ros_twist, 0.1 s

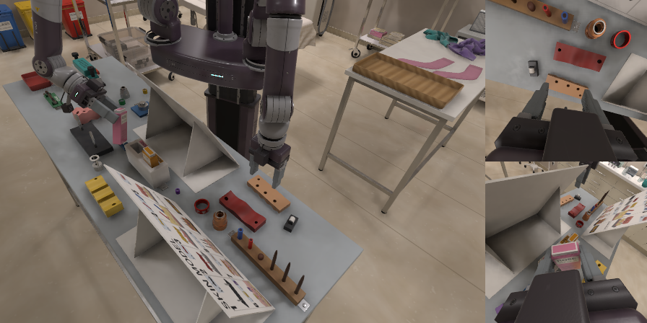R 400 -141 1083, -6 83 -55, 86 32 40, 49. L 388 332 1025, 0 0 -100, -29 -96 0, 66. Base. Camera 934 456 1611, -68 -24 -69, -38 92 6

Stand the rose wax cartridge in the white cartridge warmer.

right_twist: {linear: {x: -0.011, y: 0.029, z: -0.021}, angular: {x: -0.21, y: 0.43, z: 0.94}}
right_gripper: {position: 0.039}
left_twist: {linear: {x: 0.000, y: 0.000, z: 0.000}, angular: {x: 0.00, y: 0.00, z: 0.00}}
left_gripper: {position: 0.066}
cmd_vel: {linear: {x: 0.000, y: 0.000}, angular: {z: 0.00}}
